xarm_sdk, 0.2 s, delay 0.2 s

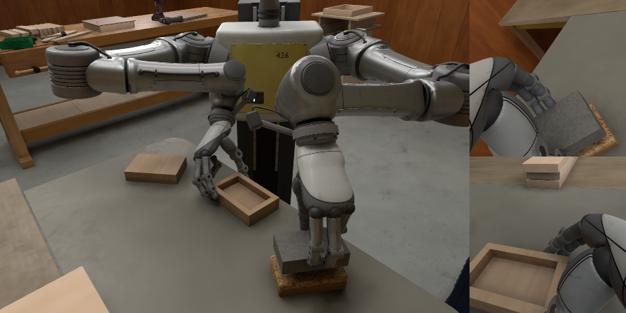R 501 -83 24, 43 43 -79, 71 -71 0, 79, tips 11 3 134, 25 99 136, 7 99 135, -11 46 60. L 722 65 84, 1 0 -100, -97 -23 -1, 52, tips 13 -16 134, 26 -84 135, 7 -85 135, -11 -47 60. Camera 1089 -10 455, -85 -9 -52, -8 100 -3
right.set_servo_cartesian([501.1, -83.1, 24.2, -179.9, -37.8, 45.0])
right.set_gripper_position(650)
right.move_thumb(10.8, 3.3, 134.1)
right.move_index(25.4, 98.7, 135.5)
right.move_middle(7.1, 98.7, 135.1)
right.move_ring(-10.7, 46.3, 60.0)
left.set_servo_cartesian([721.5, 64.6, 84.2, -179.6, 0.0, -76.9])
left.set_gripper_position(427)
left.move_thumb(12.9, -16.1, 133.7)
left.move_index(25.9, -84.3, 135.4)
left.move_middle(6.6, -84.5, 135.2)
left.move_ring(-11.2, -47.1, 60.2)

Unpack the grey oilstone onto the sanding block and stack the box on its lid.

right.set_servo_cartesian([501.0, -83.2, 24.4, -180.0, -37.8, 45.1])
right.set_gripper_position(530)
right.move_thumb(9.8, 34.3, 132.0)
right.move_index(24.4, 84.8, 135.7)
right.move_middle(6.0, 82.7, 133.5)
right.move_ring(-10.7, 45.5, 60.6)
left.set_servo_cartesian([721.2, 64.1, 72.7, -179.6, 0.0, -76.9])
left.set_gripper_position(305)
left.move_thumb(13.9, -46.1, 126.7)
left.move_index(24.6, -69.6, 133.2)
left.move_middle(6.0, -70.0, 132.0)
left.move_ring(-11.2, -47.2, 60.2)
